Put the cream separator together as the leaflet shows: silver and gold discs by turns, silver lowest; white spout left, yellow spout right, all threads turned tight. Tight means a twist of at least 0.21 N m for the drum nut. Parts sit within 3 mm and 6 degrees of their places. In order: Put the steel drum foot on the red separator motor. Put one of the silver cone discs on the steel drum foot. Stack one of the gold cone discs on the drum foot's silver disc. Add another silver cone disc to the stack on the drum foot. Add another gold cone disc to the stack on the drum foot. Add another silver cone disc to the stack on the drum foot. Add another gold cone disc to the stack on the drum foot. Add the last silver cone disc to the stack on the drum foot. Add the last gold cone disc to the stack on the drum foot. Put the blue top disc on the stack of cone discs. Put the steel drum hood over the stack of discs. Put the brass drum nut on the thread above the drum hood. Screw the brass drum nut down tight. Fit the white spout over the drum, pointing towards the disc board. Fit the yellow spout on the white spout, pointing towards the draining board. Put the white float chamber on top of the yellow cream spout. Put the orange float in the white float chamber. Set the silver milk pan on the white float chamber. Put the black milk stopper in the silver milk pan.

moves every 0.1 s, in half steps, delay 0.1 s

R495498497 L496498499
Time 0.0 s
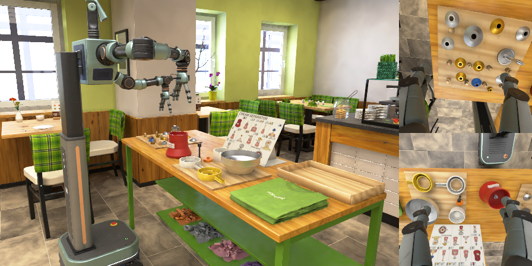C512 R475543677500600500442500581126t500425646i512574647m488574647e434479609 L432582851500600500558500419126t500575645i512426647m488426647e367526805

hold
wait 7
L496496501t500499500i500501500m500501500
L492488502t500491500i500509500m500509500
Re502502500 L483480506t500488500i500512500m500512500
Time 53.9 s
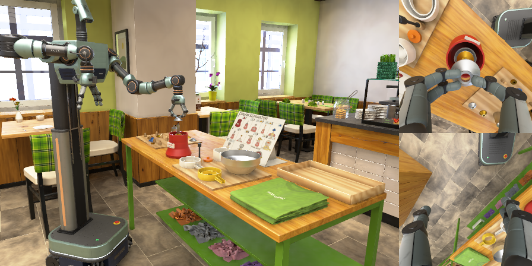C512 R369543609499600500528500596126t500425646i512574647m488574647e290478599 L466577726500600500409500540016t500518630i512485631m488485631e394531758

L499520504497500505500
L499532504497500505500t500486490i500512493m500511494
L499538502t500486491i500512494
L499542502i500511494
L499546502m500510495
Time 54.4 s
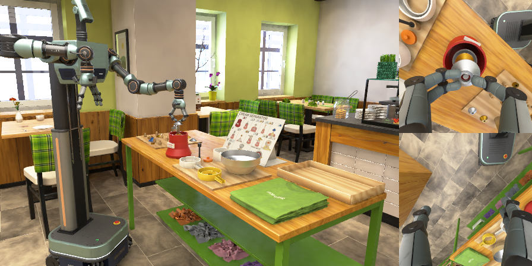C512 R369543609499600500528500596126t500425646i512574647m488574647e290478599 L466586726497600499409498541016t500518630i512485631m488485631e395531760

L499552502
L499554502t500490493i500508495m500507496
L497550503t500490494i500508496
L499540502
L499528502
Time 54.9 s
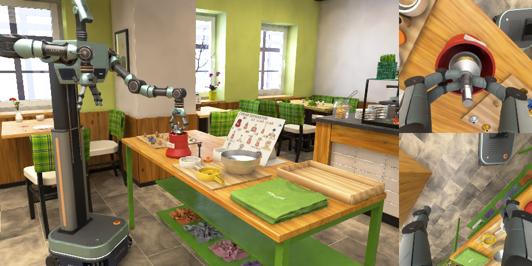C512 R369543609499600500528500596126t500425646i512574647m488574647e290478599 L466599726497600499409497541016t500518630i512485631m488485631e396530760

L499516502
L497506503
hold
Lt500488493i500509495m500508496
Lt500487491i500511494m500510495
Lt500486491i500512494m500511495
Lt500485490i500512493m500511494
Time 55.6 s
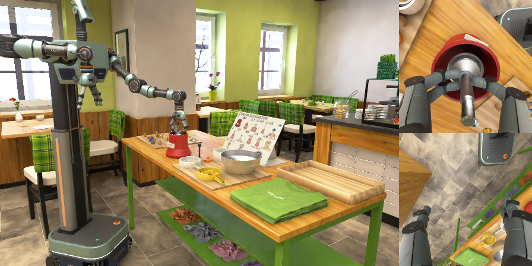C512 R369543609499600500528500596126t500425646i512574647m488574647e290478599 L466601726497600499409498541016t500518630i512485631m488485631e396529760

Lt500488493i500510495m500509496
Lt500496498i500503499m500503499
L499498504t500501500i500499500m500499500
L497494505t500502500i500498500m500498500
L497490503t500504500i500496500m500496500
L497480503t500504500i500495500m500494500
L497466503
L499440502
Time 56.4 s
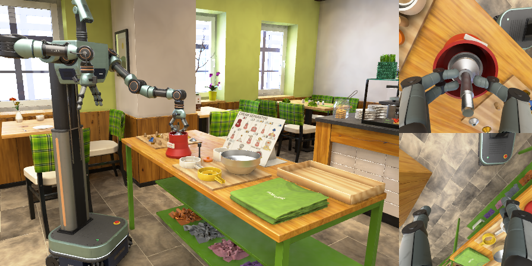C512 R369543609499600500528500596126t500425646i512574647m488574647e290478599 L466597726497600498409498541026t500522630i512480631m488479631e395531760

L497418505500498500500m500499500
L490406521500494500500
L481414541500492500500
L470448573500490498500t500499500
L461486597499488494500
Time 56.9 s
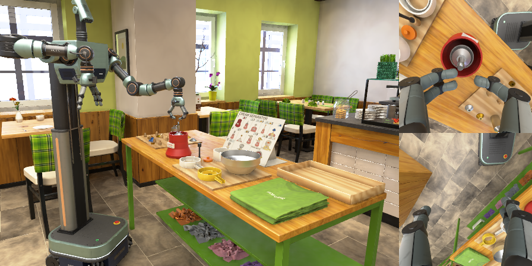C512 R369543608499600500528500596126t500425646i512574647m488574647e290478599 L463578733499600498407499536026t500523630i512479631m488479631e391537763

L456514611497488488500
L458526608496488484500
L457534605498488490500
L460538602500490498500
L462542599502490508500
